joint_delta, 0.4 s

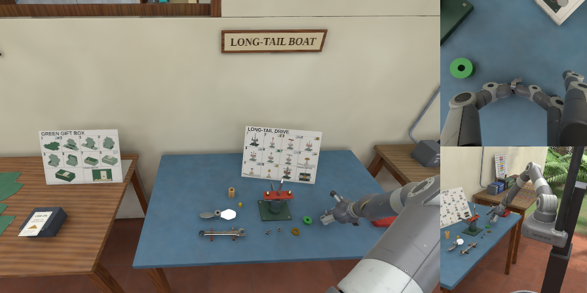R joints 58 63 17 88 27 26 -30, 600 -391 25, 47 14 -87, 49 -86 13, 5, tips 0 -17 158, 30 104 172, 0 11 160, -30 96 176. Torso joints 806. Base. Camera 26 153 927, 78 -2 -63, -3 -100 0

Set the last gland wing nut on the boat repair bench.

R500505502497501494498495t500502499i500502499m500497498r500510495 B500500500
